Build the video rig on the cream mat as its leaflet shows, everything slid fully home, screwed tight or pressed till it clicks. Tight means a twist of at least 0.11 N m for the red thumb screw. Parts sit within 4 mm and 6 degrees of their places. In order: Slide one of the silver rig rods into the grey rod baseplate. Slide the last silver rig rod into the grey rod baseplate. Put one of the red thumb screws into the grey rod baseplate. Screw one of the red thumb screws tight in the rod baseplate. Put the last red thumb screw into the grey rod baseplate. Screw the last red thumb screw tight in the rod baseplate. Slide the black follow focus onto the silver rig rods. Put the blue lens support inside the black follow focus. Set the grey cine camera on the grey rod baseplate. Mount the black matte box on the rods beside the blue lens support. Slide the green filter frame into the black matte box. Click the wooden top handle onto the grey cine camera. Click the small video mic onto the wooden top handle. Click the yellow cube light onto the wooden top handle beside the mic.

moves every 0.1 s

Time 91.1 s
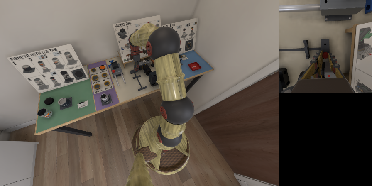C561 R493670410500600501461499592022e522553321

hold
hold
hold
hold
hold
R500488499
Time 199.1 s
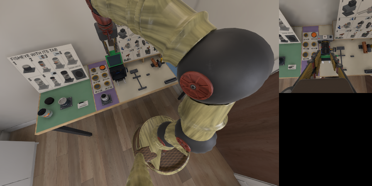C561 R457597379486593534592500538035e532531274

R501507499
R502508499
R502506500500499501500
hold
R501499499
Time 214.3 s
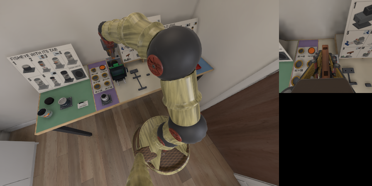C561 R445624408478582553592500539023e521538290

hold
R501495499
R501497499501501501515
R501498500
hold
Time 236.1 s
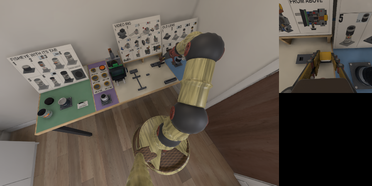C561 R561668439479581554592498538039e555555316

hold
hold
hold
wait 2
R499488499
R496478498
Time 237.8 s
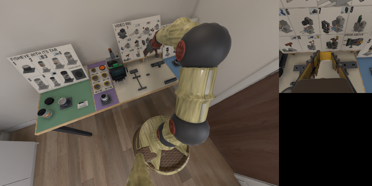C561 R520642431479581554592498538039e539540299

R454478490
R454477490
R454477489
R454477489
R455477490500500501500
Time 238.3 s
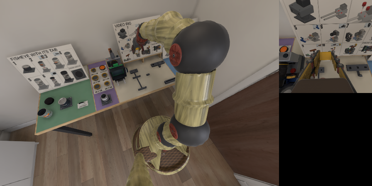C561 R492629425479581554592498538039e533537293

R455477490
R455477490
R455477490
R455478490
R455478490
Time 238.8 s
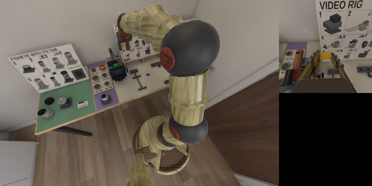C561 R469619420479581554593499538039e528536291

R455477490
R456477490
R459480491
R465483492
R476491494
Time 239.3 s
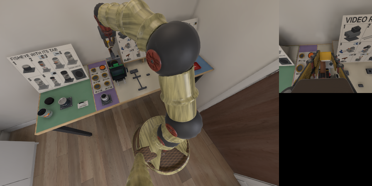C561 R445608415479581554593499538039e520537293

R487497496
R496500498
hold
R502498499
hold
hold
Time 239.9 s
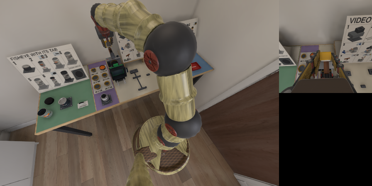C561 R442609414478581554592499538039e519537293

hold
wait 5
R503498500
hold
hold
hold
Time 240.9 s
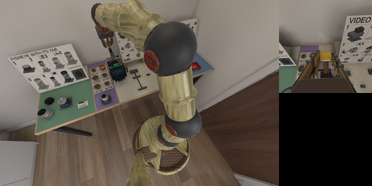C561 R443609415478581554592499538039e519537293

R502502499
R502507500
R502508500
R502506499499500500500
hold
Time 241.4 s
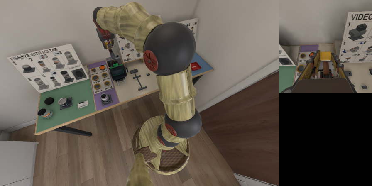C561 R443612415478582554592500538039e519538294

R502501499
hold
hold
R502504499
R502509499
R502513499500500500500
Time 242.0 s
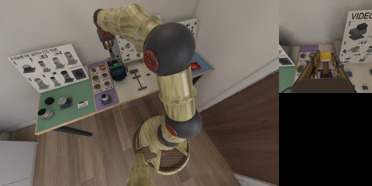C561 R443613415478581555592500538039e518538294

R502517500
R501518500
hold
hold
R502510500
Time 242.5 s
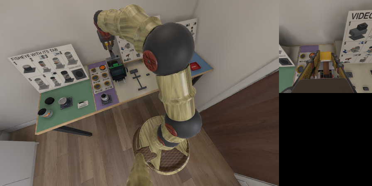C561 R442613416477580555592500538039e518538295

R502503499
R502498499
R502494499
R502493499
hold
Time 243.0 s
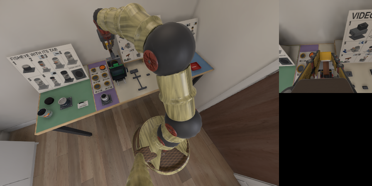C561 R443613415478581554592500538039e519538294

hold
R502496499
R502498499500500500517
hold
R501499499
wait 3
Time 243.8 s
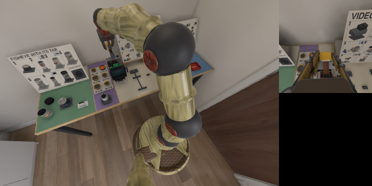C561 R443613415478581554592500538048e518538294

hold
hold
hold
hold
R504489494
R507480488
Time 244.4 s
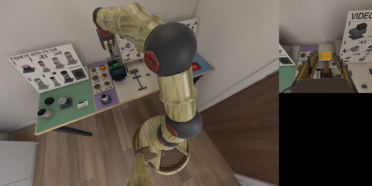C561 R443612414478582554592500538056e519537293

R508474484
R508474482500500500534
R509473480
R511474476
R514475469
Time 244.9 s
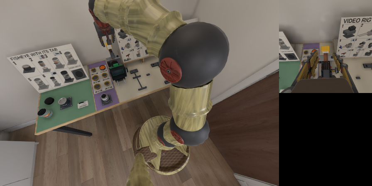C561 R448598402478581554592500538057e526533283

R516476464
R515478464
R514482469
R511487477
R507491484
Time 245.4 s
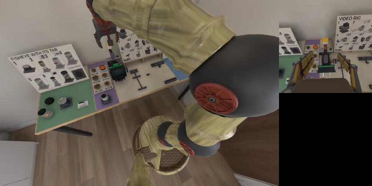C561 R454589387478581554592500538090e536530269

R504495492
R502497497
hold
hold
hold
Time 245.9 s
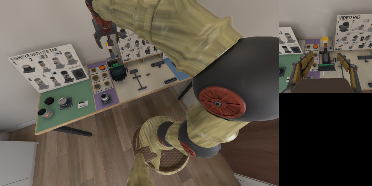C561 R455588385478581554592500538090e537529267

hold
hold
hold
hold
hold
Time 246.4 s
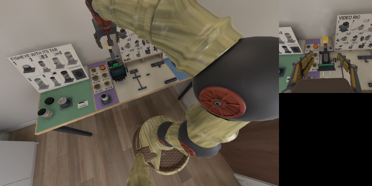C561 R455588385478581554592500538090e537529267

done
